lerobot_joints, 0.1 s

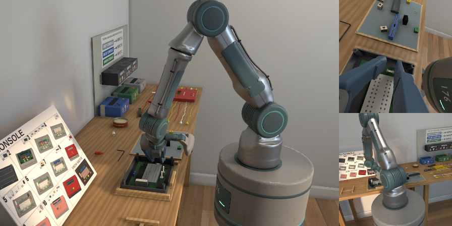R joints -1 30 131 -49 46 -25, 372 -130 37, -22 -55 -81, -93 36 1, 24. Torso joints 130. Base. Camera 606 1015 660, -21 -91 -35, -98 21 4
{"j1.pos": -0.9, "j2.pos": 30.0, "j3.pos": 131.2, "j4.pos": -48.8, "j5.pos": 46.5, "j6.pos": -25.3, "grip.pos": 26, "t1.pos": 129.7, "forward.pos": 0.0, "left.pos": 0.0, "turn_left.pos": 0.0}

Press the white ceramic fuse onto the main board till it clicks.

{"j1.pos": 3.9, "j2.pos": 26.0, "j3.pos": 133.2, "j4.pos": -44.3, "j5.pos": 38.0, "j6.pos": -33.5, "grip.pos": 26, "t1.pos": 129.7, "forward.pos": 0.0, "left.pos": 0.0, "turn_left.pos": 0.0}
